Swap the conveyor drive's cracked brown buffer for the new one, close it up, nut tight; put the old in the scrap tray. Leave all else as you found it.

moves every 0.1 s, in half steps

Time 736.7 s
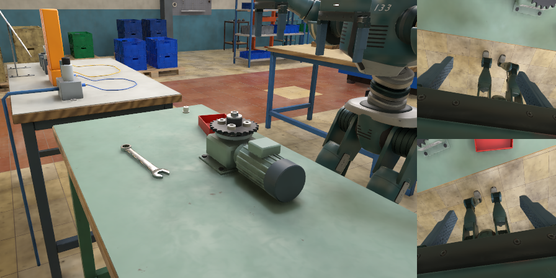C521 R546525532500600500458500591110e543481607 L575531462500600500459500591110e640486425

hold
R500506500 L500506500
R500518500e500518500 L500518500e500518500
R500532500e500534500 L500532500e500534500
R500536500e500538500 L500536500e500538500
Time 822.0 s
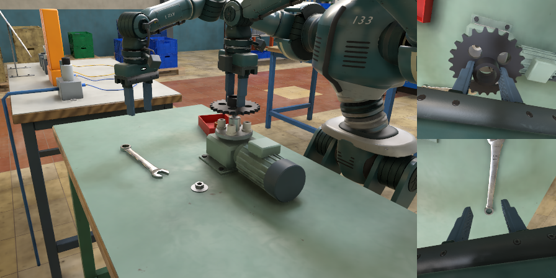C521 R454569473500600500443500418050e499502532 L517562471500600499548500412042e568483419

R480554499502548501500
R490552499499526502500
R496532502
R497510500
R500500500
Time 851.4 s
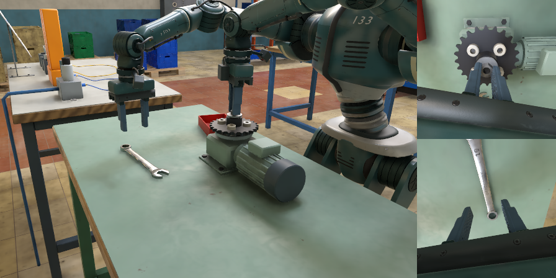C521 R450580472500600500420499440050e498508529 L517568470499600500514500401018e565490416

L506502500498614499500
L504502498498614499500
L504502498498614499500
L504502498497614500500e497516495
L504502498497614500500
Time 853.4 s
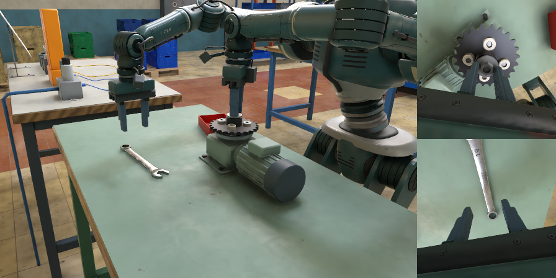C521 R450580472500600500420499440050e498508529 L518568470500600501536499593027e563508409

L499498502498492499500
L499498502500454500500
L500500500500412500500
L501500498500392500500
L500500500500388500500
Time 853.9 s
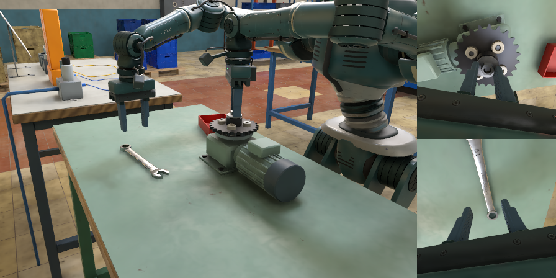C521 R450580472500600500420499440050e498508529 L518568470500600500484500599027e563506410

L499500502503388500500e502482504
L499500502503388500500
L500500500500388500500
L500500500500388500500
L498500499502388501500
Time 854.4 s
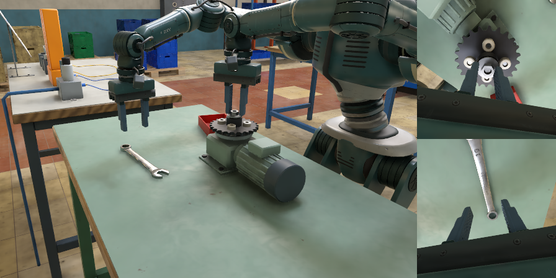C521 R450580472500600500420499440050e498508529 L518568470500600500407500536027e563502411

L500500500503388500500
L501500498503386500500e504476508
L500498500500386500500
L500498500500388500500
L500500500501388498500
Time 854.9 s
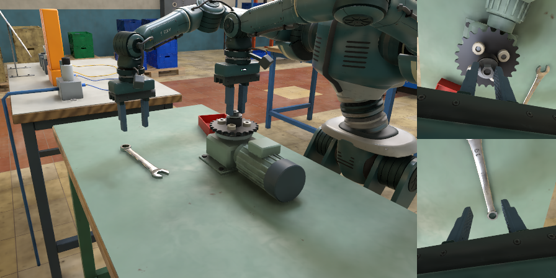C521 R450580472500600500420499440050e498509529 L518568470500600500422500437027e564496413

L500500500503388500500
L500500500502388501500
L500500500500388500500
L500500500501388498500
L500498500501388498500e506470518
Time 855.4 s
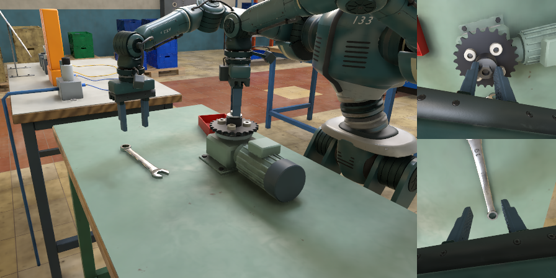C521 R450580472500600500420499440050e498509529 L518568470500600500515500401027e565491415

L500498500500388500500
L499498502500388500500
L500500500502388501500
L498500499502388501500
L500500500501392498500
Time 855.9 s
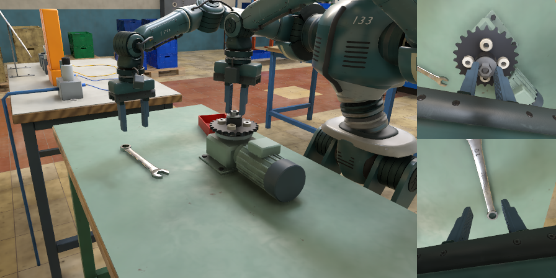C521 R450580472500600500420499440050e498509529 L518568470500600500589500454027e567483420

L500500500501408498500
L498498499502430501500
L500500500500462500500
hold
hold
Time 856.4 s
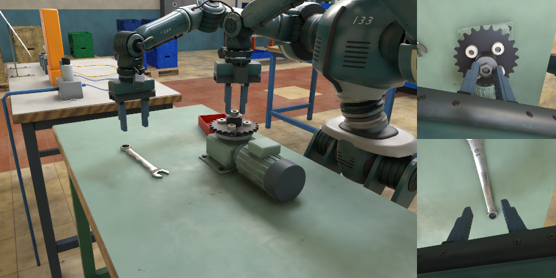C521 R450580472500600500420499440050e498509529 L518568470500600500599500515027e568480424

L500500500500500500473
hold
hold
hold
hold
hold
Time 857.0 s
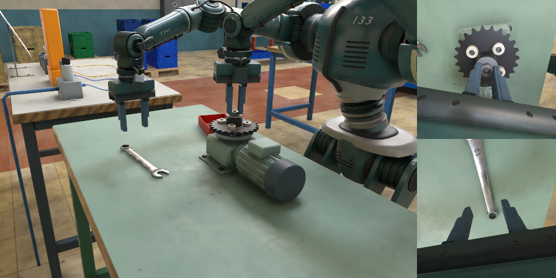C521 R450580472500600500420499440050e498509529 L517568470500600500599500515018e568480424

L503500500500548500500
L503500500500594500500
L503500500500612500500
L503500500497612500500
L503500500497614500500
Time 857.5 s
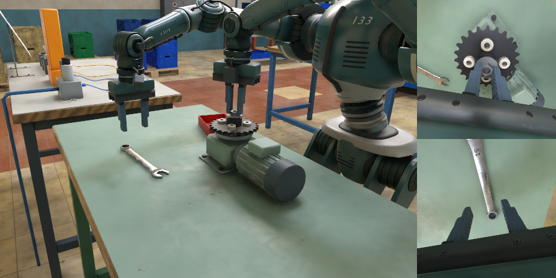C521 R450580472500600500420499440050e498509529 L517568470500600500583500444018e566486419

L504502501498614499500
L504502501498614499500e496524483
L506502500498614499500
L506502500498614499500
L506502500498614499500
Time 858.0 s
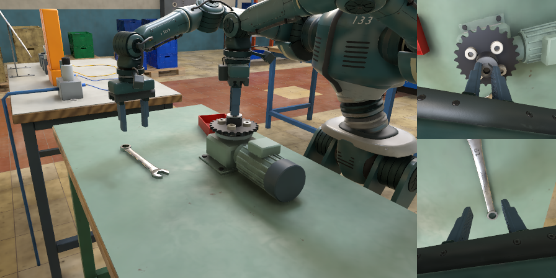C521 R450580472500600499420499440050e498509529 L517568471499600500494500400018e565493414

L506502500498614499500
L504502498497614500500e496518492
L504502498497614500500
L504502498497614500500
L505502497498614499500
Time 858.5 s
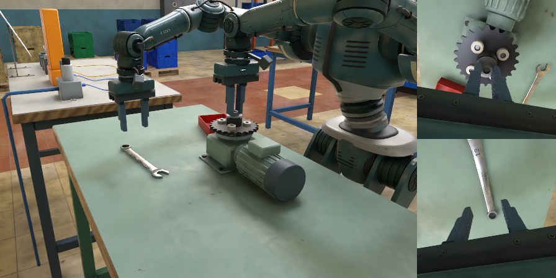C521 R450580472500600499420499440050e498508529 L517568471499600501411500455018e564498412

L505502497497614500500
L504502498497614500500
L504502498496614499500e498510499
L504502498496614499500
L504502498497614500500
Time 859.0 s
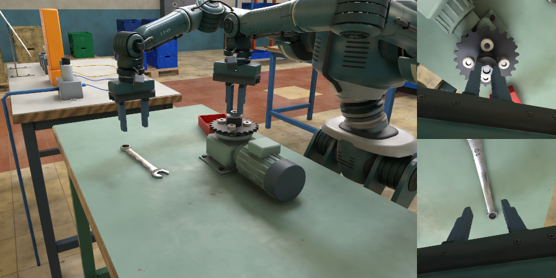C521 R450580472500600500420499440050e498509529 L517568471499600500411499545018e563503411

L504502498498614499500
L504502498498614499500
L504502498498614499500
L504502498497610500500
L504502498497594500500e497502503
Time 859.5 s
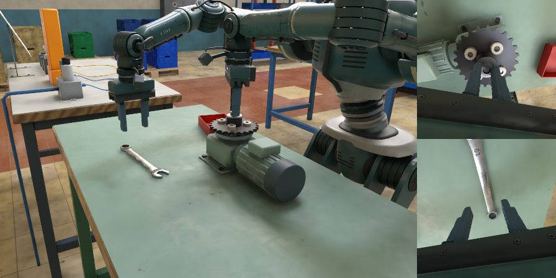C521 R450580472500600500420499440050e498509529 L517568470499600501504499600018e563508409

L504502498498572499510
L503502500498540499509
hold
hold
L500500500498492499500
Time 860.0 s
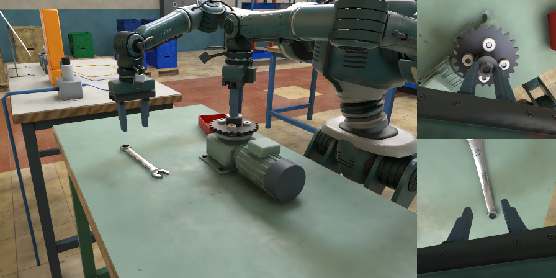C521 R450580472500600500420499440050e498509529 L518569470500600501536499593027e563508409

L501500498500454500500
L500500500500412500500
L500500500500392500500
L500500500501388498500
L500500500503388500500
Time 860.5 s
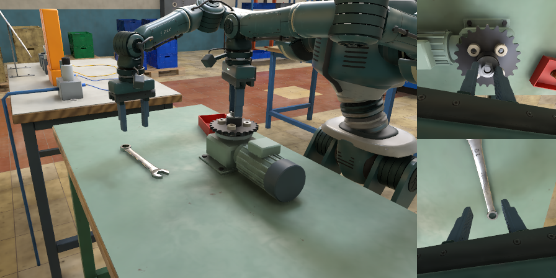C521 R450580472500600500420499440050e498509529 L518569470500600500463500593027e563506410

L498500499502388501500
L500500500500388500500e503482503
L502500501501388498500
L499500502502388501500
L498500499500388500500
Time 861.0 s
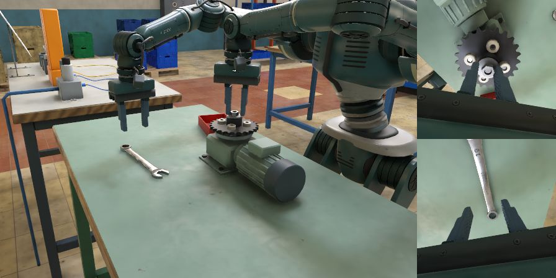C521 R450580472500600500420499440050e498508529 L518569470500600500401500515027e563502411

L500498500501388498500e504476508
L500498500503388500500
L500500500502388501500
L500500500500386500500
L500500500500386500500
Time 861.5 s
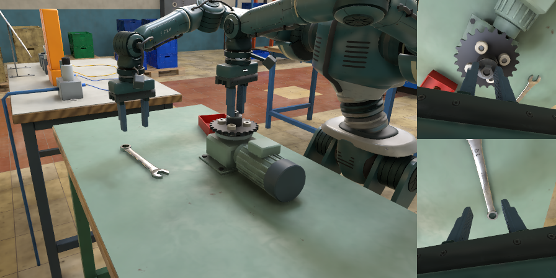C521 R450580472500600500420499440050e498509529 L518569470500600500437500422027e564496413

L500498500502388501500
L500500500503388500500
L500500500501388498500e504474514
L500500500501388498500
L500498500500388500500
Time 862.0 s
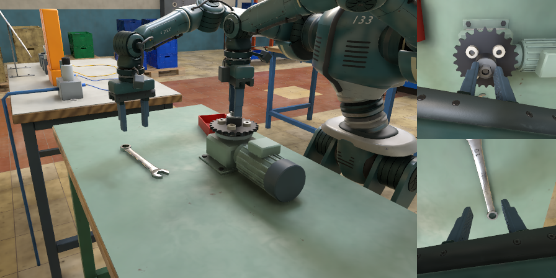C521 R450580472500600500420499440050e498508529 L518569470500600500535500406027e565490416

L500500500502388501500
L500500500502388501500
L500498500501388498500
L500498500501392498500
L497500500503408500500e506474524
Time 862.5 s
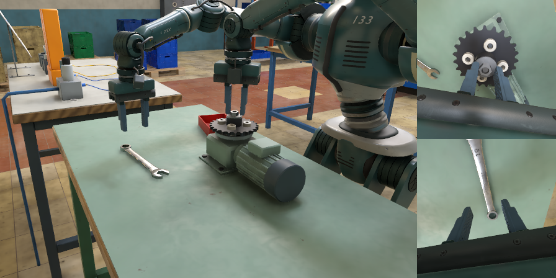C521 R450580472500600500420499440050e498508529 L518568470500600500598500482027e567483420

L500500500500432500500
L500500500500462500500
L500500500
hold
L500500500500500500473
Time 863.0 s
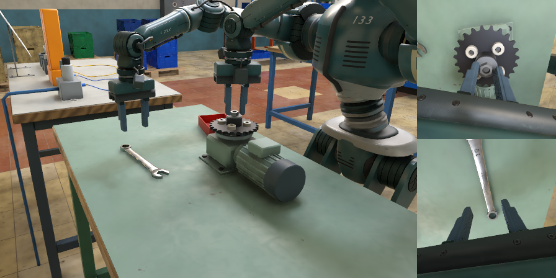C521 R450580472500600500420499440050e498508529 L518569470500600500599500515027e568480423

hold
hold
hold
hold
hold
R500526500501502498485 L503500500500546500500
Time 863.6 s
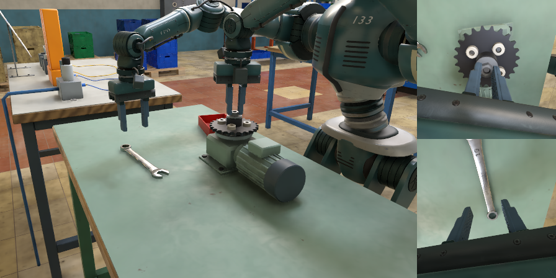C521 R450580472500600500420499440050e498508529 L517569470500600500599500512018e568480423

R498552499 L503500500498594499500
R498568499 L503500500497612500500
R500568500 L503500500497614500500
R502560501 L503502500498614499500
R500548500 L504502501500614500500
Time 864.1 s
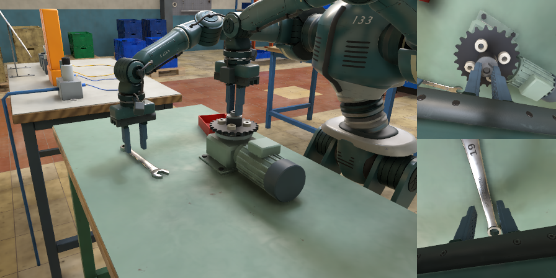C521 R450597472501600500420501441035e498518526 L517569470500600500562500422018e566488418

R500536500 L504502501500614500500
R500526500500500500464 L506502500498614499500
R500512500 L506502500498614499500
L506502500498614499500e498522487
L506502500498614499500
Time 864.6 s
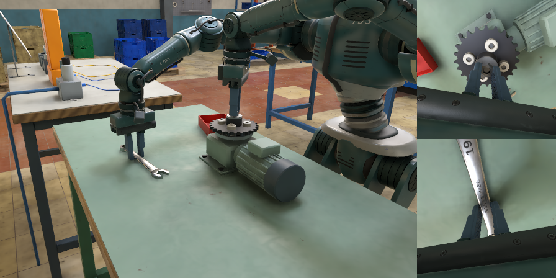C521 R450602472500600500420500441019e498522524 L517568471499600501464500407018e564495413

L506502500497614500500
L504502498497614500500
L505502497498614499500
L505502497498612499500e497516495
L505502497496612499500
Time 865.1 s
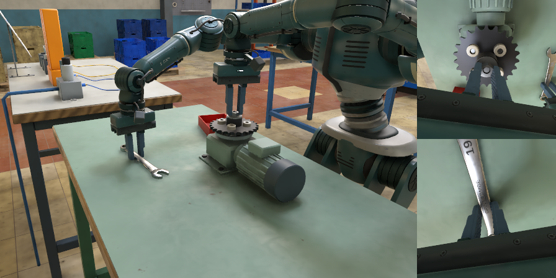C521 R450602472500600500420500441018e498522524 L517568471499600501401500484018e564500411

L505502497496614499500
L504502498497614500500
L504502498498614499500
L504502498498614499500
L504502498498614499500e500510497
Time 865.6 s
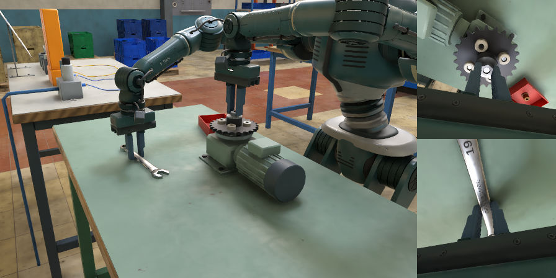C521 R450602472500600500420500441018e498522524 L517569471500600501436499577018e563505410

L504502498497614500500
L504502498497614500500
L504502498498610499500
L504502498498588499500
L503502500498562499500
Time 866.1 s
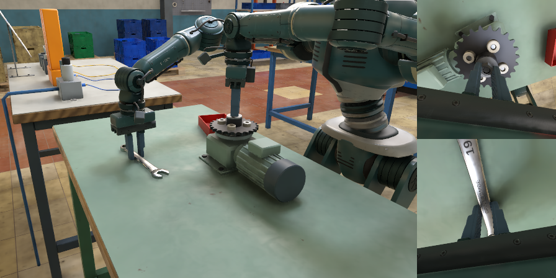C521 R450602472500600500420500441018e498522525 L517569470500600501520500598018e563508409

L503502500498536499500
hold
hold
L500502500500504500510
L500502500500504500509
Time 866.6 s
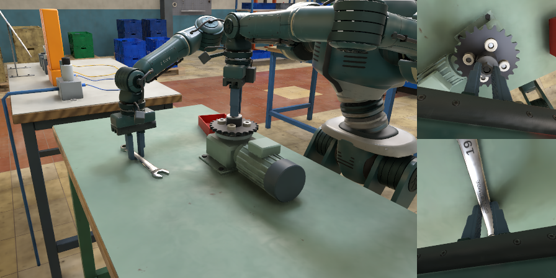C521 R450602472500600500420500441018e498522525 L518569470500600500530500595023e563508409

hold
hold
R500496500 L500496500
R502474501 L503474497
R506446502500498500500 L506452490500500500516
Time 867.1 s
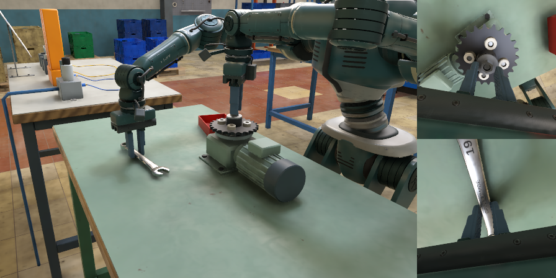C521 R450598473500600500420501440018e498521525 L518565470500600500531500595028e563508409

R523422507500490500500 L519450469
R542412512500482500500 L534462447
R554412517500476500500 L545476425e553484435
R561416520498472499500 L551486415e565490426
R564418523500470497500 L554492412e572496427
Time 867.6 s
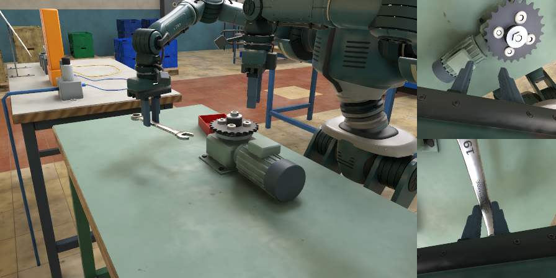C521 R463576477499600500433500426018e498502539 L528557452499600500531500595044e574503395

R566418521500470497500 L552492413
R566420521500470497500 L542494428
R561426520498472499500 L531496448
R551448517500478500500 L518498473
R540476515501482498500e510478522
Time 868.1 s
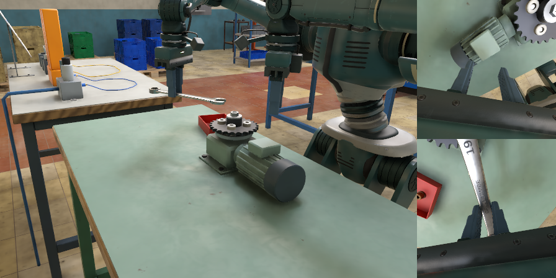C521 R478559482499600500453500412018e502491552 L537556438500600500531500595044e589504383

R524508509500488497500
R510528503
R504524501
hold
hold
R500498500 L500500500
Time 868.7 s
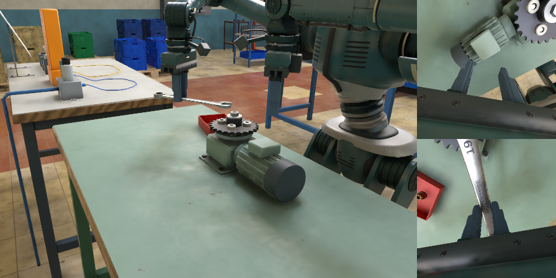C521 R480563483500600500456500410018e502491554 L537556438500600500531500595044e589504383

hold
hold
hold
L498500499
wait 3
R498514499500498500500
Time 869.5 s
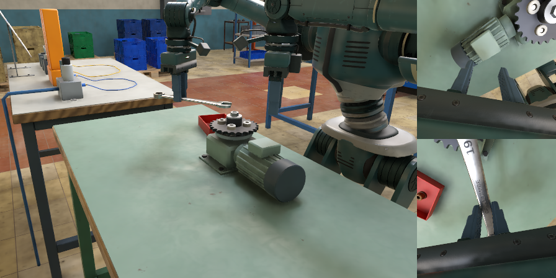C521 R480563483500600500456500410018e502491554 L536556438500600500531500595044e589504383

R496526499
R497526500
R501518498
R507508498
R511502499
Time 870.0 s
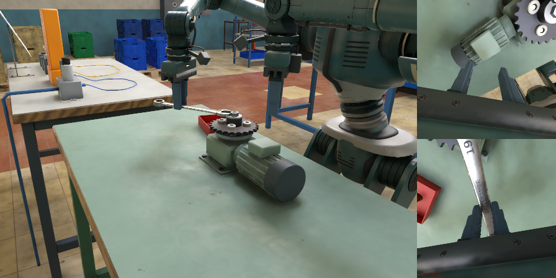C521 R481568483500600500457500410018e501493553 L536556438500600500531500595044e589504383

R513498498
R513498498
R513498498
R513498498
hold
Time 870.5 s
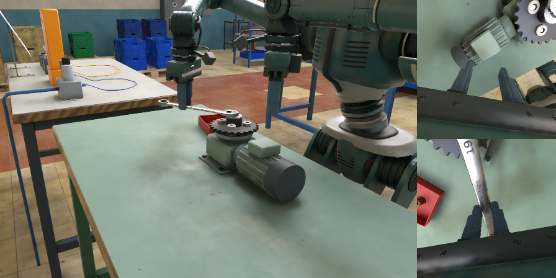C521 R484568482500600500457500410018e501492553 L536556438500600500531500595044e589504383

hold
hold
R507500498
R513500498
R510500498
R504502501498502499500
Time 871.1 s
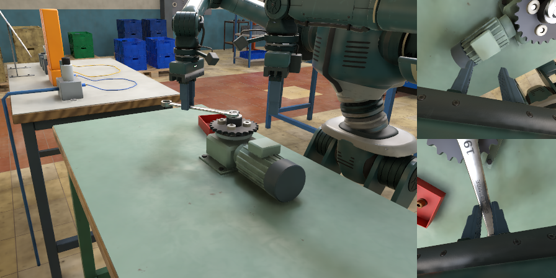C521 R486568482500600500457500410018e501492553 L536556438500600500531500595044e589504383

R507502511498512499500
R512500523500522500500
R518500531500530500500
R523500535501534498500
R525500532501534498500e503508534
